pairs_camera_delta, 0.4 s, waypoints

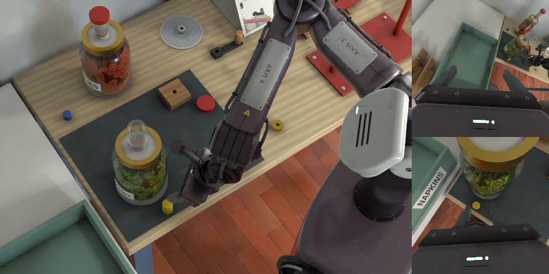R -62 111 1487, -51 30 81, 31 -81 49, 44. L -145 345 1046, -39 -13 91, 66 -73 18, 110. Base. Camera 1433, 4 -51 -86

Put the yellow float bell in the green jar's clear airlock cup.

R: position x=-11 y=+19 z=+8 rotation rx=-0.7 ry=+3.1 rz=+2.0 | L: position x=+1 y=+0 z=+0 rotation rx=+0.0 ry=+0.0 rz=+0.1 | base forward=+0 left=+0 turn_left=+0.0
